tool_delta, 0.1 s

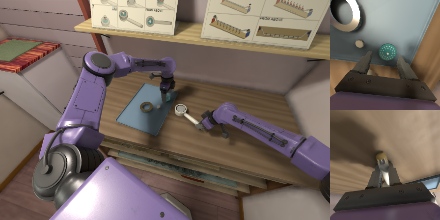R 191 606 386, -29 91 31, -72 0 -69, 22. L 12 575 581, 0 100 0, 40 0 92, 72. Base. Head 33 51. Camera 624, 0 78 63, 100 0 0

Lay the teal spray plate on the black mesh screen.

R501500501500500500487 L509505501500500500500 B500500500 E500500
